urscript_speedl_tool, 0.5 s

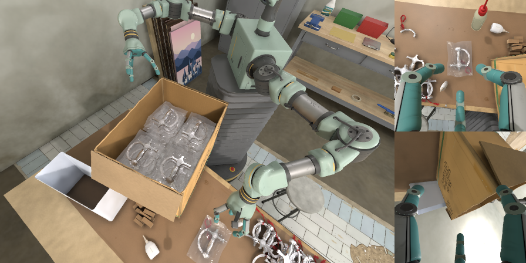R -204 543 683, 26 62 -74, 63 -69 -36, 142, tips 0 -82 147, 71 41 147, -71 41 147. L 186 697 111, -21 92 -33, -98 -20 8, 69, tips 0 42 146, 37 -21 147, -37 -21 147. Camera 940, 9 81 58, 99 -11 0

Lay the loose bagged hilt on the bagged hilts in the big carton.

speedl(in_tool([0.027, -0.050, 0.045, 0.00, 0.00, 0.00]), a=5) # right
rq_move(0) # right
set_thumb([0.000, 0.000, 0.000]) # right
set_index([0.000, 0.000, 0.000]) # right
set_middle([0.000, 0.000, 0.000]) # right
speedl(in_tool([-0.024, -0.014, 0.066, 0.00, 0.00, 0.00]), a=5) # left
rq_move(130) # left
set_thumb([0.000, 0.000, 0.000]) # left
set_index([0.000, 0.000, 0.000]) # left
set_middle([0.000, 0.000, 0.000]) # left
